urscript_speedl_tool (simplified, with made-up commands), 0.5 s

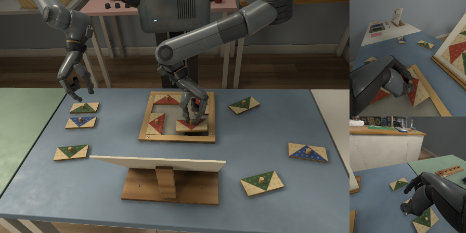R -331 489 634, 36 88 -30, -76 10 -64, 15, tips 17 24 124, 25 68 125, 6 44 74, -13 40 66. L 16 575 578, -16 87 -46, -98 -9 19, 1, tips 17 -32 123, 24 -56 125, 6 -44 68, -13 -41 60. Camera 620, -5 69 72, 100 7 0

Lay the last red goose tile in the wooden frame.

right: speedl(in_tool([0.000, 0.000, 0.000, 0.00, 0.00, 0.00]), a=5)
right: rq_move(215)
right: set_thumb([0.000, 0.000, 0.000])
right: set_index([0.000, 0.000, 0.000])
right: set_middle([0.000, 0.000, 0.000])
right: set_ring([0.000, 0.000, 0.000])
left: speedl(in_tool([-0.003, -0.001, 0.007, 0.00, 0.00, 0.00]), a=5)
left: rq_move(255)
left: set_thumb([0.000, 0.000, 0.000])
left: set_index([0.000, 0.000, 0.000])
left: set_middle([0.000, 0.000, 0.000])
left: set_ring([0.000, 0.000, 0.000])
